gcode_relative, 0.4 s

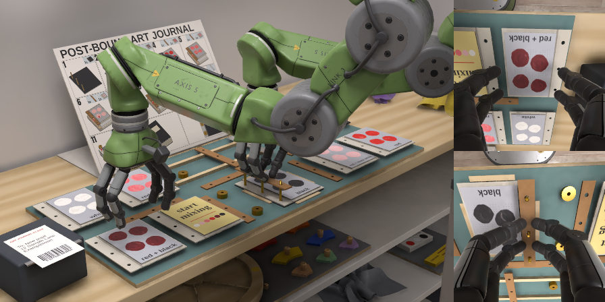R 393 46 62, 0 0 -100, 1 100 0, 5, tips 18 -10 145, 18 10 146, -18 11 146, -18 -13 147. L 400 344 84, 0 0 -100, 1 100 0, 76, tips 18 46 147, 18 -46 147, -18 -46 147, -18 46 147. Base. Camera -495 939 626, 69 -62 -38, -67 -74 -2

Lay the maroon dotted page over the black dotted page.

T1 G91 G1 X0.8 Y0.1 Z-14.8 A0.0 B0.0 C0.0 S0.0
T2 G91 G1 X-0.5 Y-0.2 Z-25.8 A0.0 B0.0 C0.0 S76.2
